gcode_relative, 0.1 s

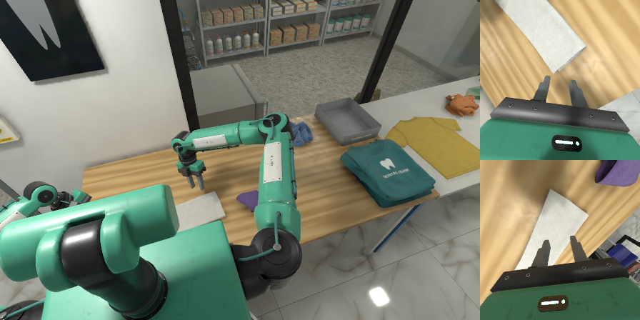R 557 -126 130, -34 -6 -94, -65 -71 28, 42. L 514 258 164, 0 -42 -91, -66 68 -32, 40. Base. Camera -105 -128 990, 64 -19 -74, -30 -95 -2

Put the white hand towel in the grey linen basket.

T1 G91 G1 X-2.8 Y6.0 Z-0.1 A0.5 B-1.2 C3.0 S41.6
T2 G91 G1 X-2.2 Y0.1 Z3.1 A1.1 B0.9 C3.2 S40.1
